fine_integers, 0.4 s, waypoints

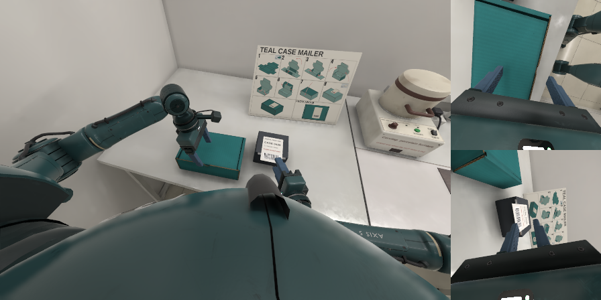R 402 -102 874, 93 26 -26, 25 6 97, 30. L 414 146 877, 0 -25 -97, -100 4 -1, 90. Base. Head 11 54. Camera 101 13 1339, 58 11 -81, 18 -98 0
40216,-10239,87389,12377,16214,12475,3027,41373,14593,87735,20424,-21289,2696,9046,0,0,0,1838,9431

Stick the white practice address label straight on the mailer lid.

40309,-10159,87324,12425,16262,12464,3027,47158,23165,88329,19567,-20388,4038,9549,0,28,4,1838,9428
